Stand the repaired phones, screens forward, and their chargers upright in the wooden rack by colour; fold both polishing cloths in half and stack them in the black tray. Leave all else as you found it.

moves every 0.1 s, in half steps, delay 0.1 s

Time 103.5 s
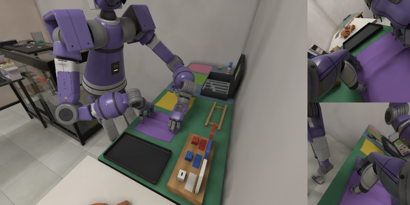C534 R486635413501600501549499587046t515508624i524572626m506567625r490541566e406598378 L525635392499600499549501587044t515490624i524431625m506432625r490460566e533581485

Rm500495500 Lt501477497i499508499m499508498r500500497
Ri499499500m500495500 L496506498t501481497i499507499m499507499r500500497
Rm500495500 Lt499506501i501496502m500496503r500500503
Rm500495500 Lt499510502i501499502m501499503
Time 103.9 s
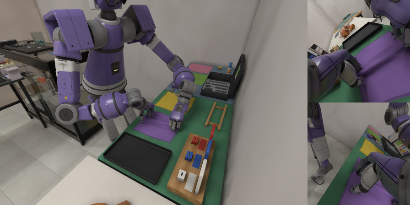C534 R486635414501600501549499587043t515508624i524571626m506561625r490541566e406598378 L525636392499600499549501587013t516470622i522442623m506443622r490460562e533581485

Rm500495500 Lm501500502
Rm500495500 Li501501501m500503501
Rt501504500m500499499 Li501503501m500504501
Rt501512500i500495499m500496498r500500499 Lm500504500
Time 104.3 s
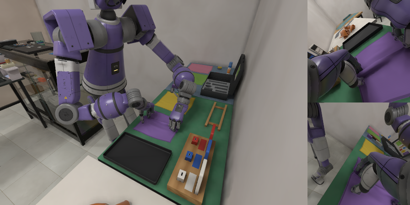C534 R486635414501600501549499587041t514508624i524571626m506557626r490541566e406598378 L524635392499600499549502587018t515475623i523442625m506443625r490460566e533581485

Rt502520498i499491498m499492496r500500497 Li500505500m500505500
Rt502525497i499487497m499490496 Li500506500m500500499
Rt502524496i499489497m499492496r500500497 Li500506500m500498500
Rt502521496i500493498m500494498r500500497 Lt500493499i499503498m500502499
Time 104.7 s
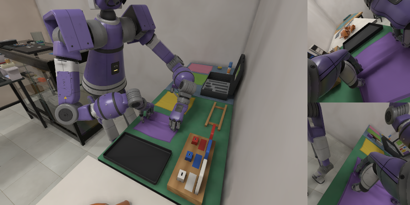C534 R486635413500600500549500587024t515517624i523563624m506549622r490541564e406598378 L524635391499600498549502587018t515479624i524446626m506447625r490460566e533581485

Rt501514497i500494499m500495499 Lt501485498i498506497m499507498r500500498
Rt501508498m500495500r500500497 Lt501479495i497509495m499511496r500500497
Rt501509498i499494500m499494500 Lt501482495i497511495m499509496
Rt501511497i499493499m499494499r500501497 Lt501487497i498509497m500507498r500500497
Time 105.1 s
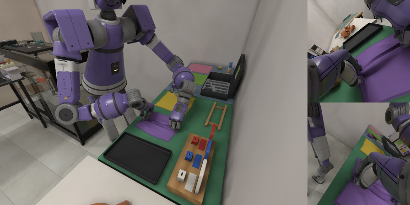C534 R486636413500600500549499587003t516532622i523556623m506544621r490541560e406598378 L524635392499600499549502587000t516466622i523450624m506452623r490460564e533581485

Rt501513497i499492499r500501497 Lt501489497m500506498r500500497
Lt501488496i498509497m500507497
Rt500510497i499495499m501496498r499501498 Lt501486495i498510496m499509496r500499497
Rt500510497i499494498
